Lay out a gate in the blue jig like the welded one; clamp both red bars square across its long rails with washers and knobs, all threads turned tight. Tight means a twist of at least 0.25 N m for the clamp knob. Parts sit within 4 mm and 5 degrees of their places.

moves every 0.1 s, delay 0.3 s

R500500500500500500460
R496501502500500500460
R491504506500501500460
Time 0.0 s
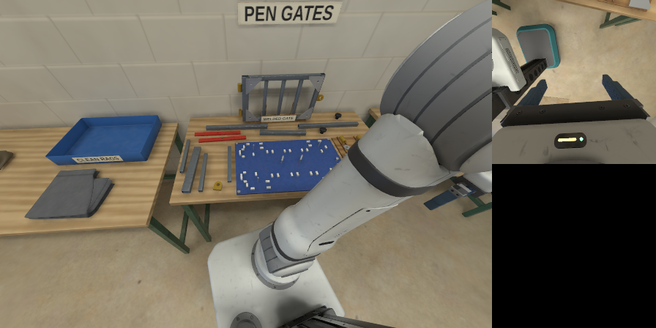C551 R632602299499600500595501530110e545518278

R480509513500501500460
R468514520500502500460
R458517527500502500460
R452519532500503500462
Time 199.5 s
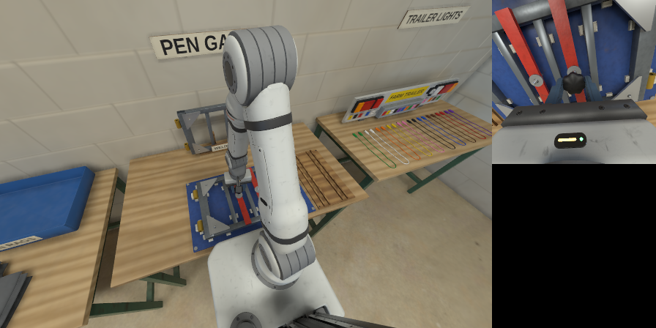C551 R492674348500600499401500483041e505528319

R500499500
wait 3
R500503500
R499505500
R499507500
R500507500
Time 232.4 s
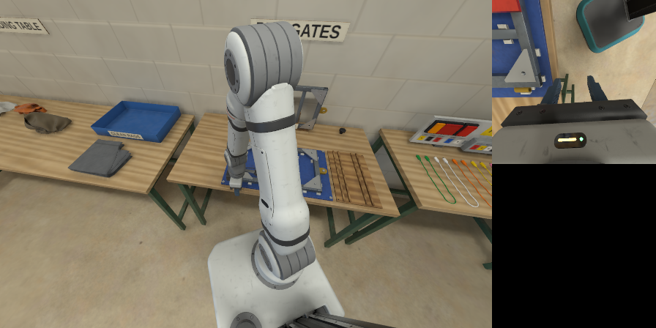C551 R492672347500600499488499401051e508527315

R500500500 B458498410
R502500502 B452501391
B448502379
R501499499500501500500 B447501378
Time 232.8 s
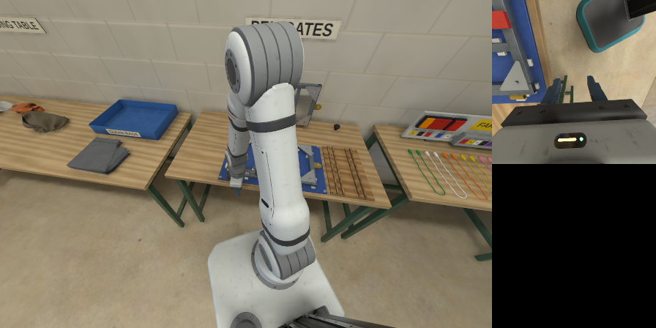C551 R492672348500600499488499401051e507527315

B449501376
B451504377
B456504390
B467500410
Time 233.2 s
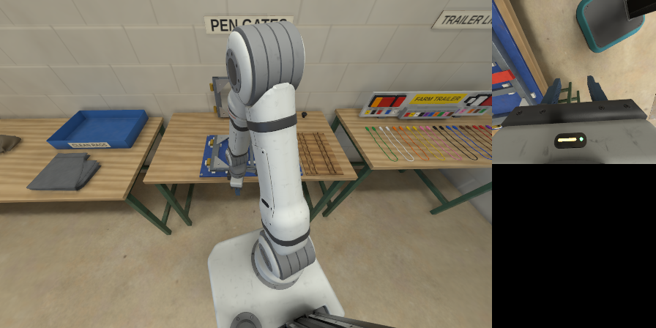C551 R493672348500600499487499401051e507527315

R500502503 B477500425
B486503451
B497503467
R499500501500499500500 B508502472
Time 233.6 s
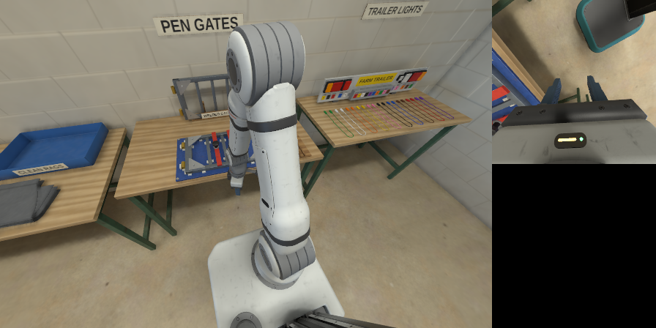C551 R492672347500600499487499401051e506527315

B517503469
B525503459
B533502446
B539501433
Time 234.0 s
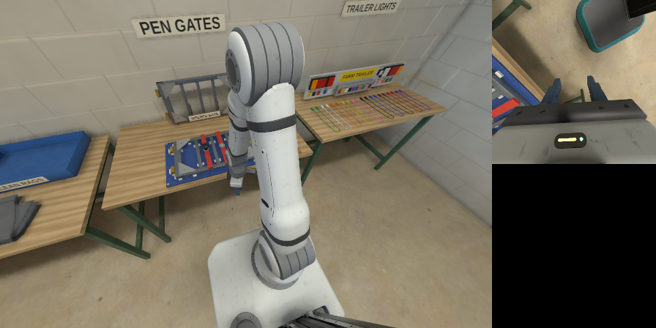C551 R492672348500600499488499401051e506527315

B544500422
B547498412
R501500501 B550496407
B549495407
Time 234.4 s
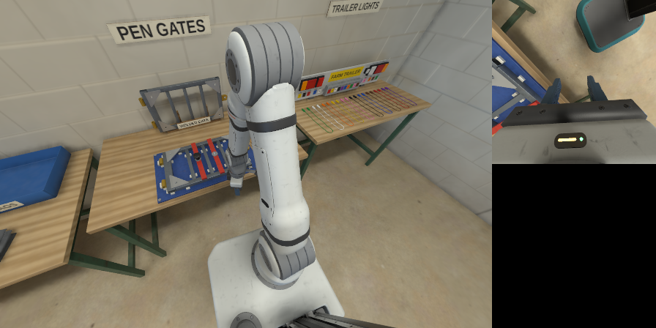C551 R492672348500600499488499401051e507527316

B547494408
B544491420
B538489435
B531489450
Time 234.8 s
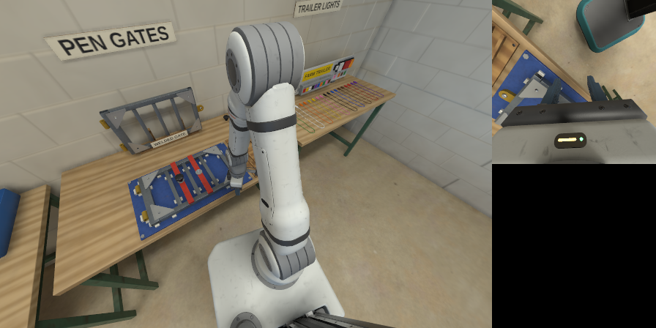C551 R493672348500600499488499401051e507527316

R499499496 B524486474
B516484493
R499500499
R499498497 B508483510
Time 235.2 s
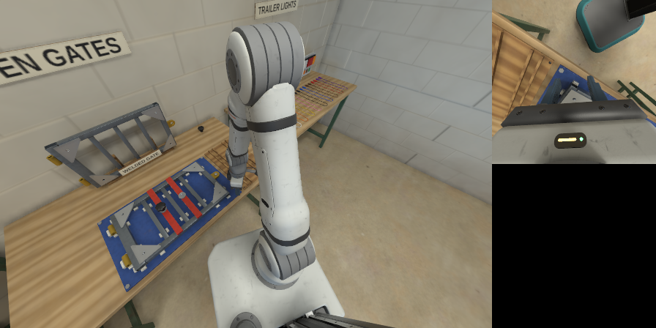C551 R493672348500600499488499401051e507527316

B515483518
B524484533
B531485552
B538487572
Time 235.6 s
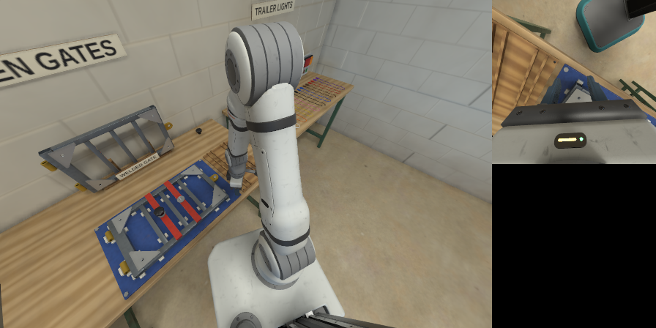C550 R492671348500600500488500401051e506527317

R499500499 B544490588
B549492601
R498501500 B552494610
B554496614
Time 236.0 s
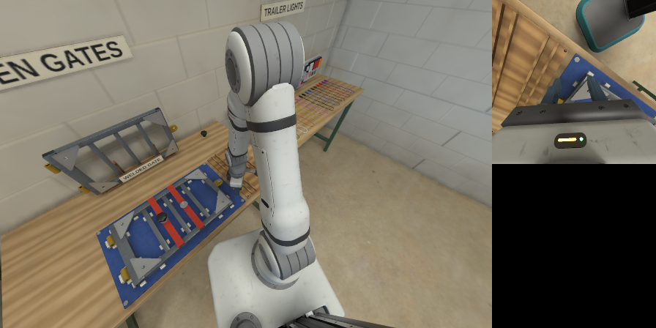C551 R492671348500600500488499401051e508527315

R500499499500499500500 B554500615
B551501612
B544501604
B539505584
